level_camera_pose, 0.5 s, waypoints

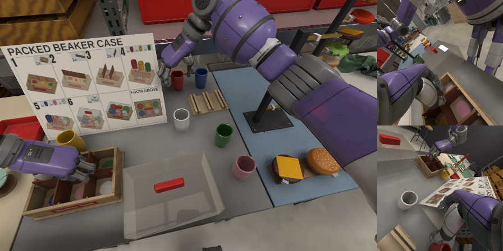R -34 344 449, 1 98 21, -91 10 -41, 62, tips 15 9 125, 24 86 126, 6 85 125, -10 40 66. L -277 407 133, 0 100 4, -100 0 -8, 13, tips 14 -33 124, 22 -61 125, 3 -61 125, -10 -41 59. Base. Head -10 54. Camera 498, 0 81 59, 100 0 0
R491586362501598521409510459062t500500500i500500500m500500500r500500500 L431602283500600504400500492013t500500500i500500500m500500500r500500500 B500500500 E500500

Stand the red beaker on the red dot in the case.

R490594390490589544403502474062t500499500 L416579268495597523400497491013i501501500m503500501r500500506
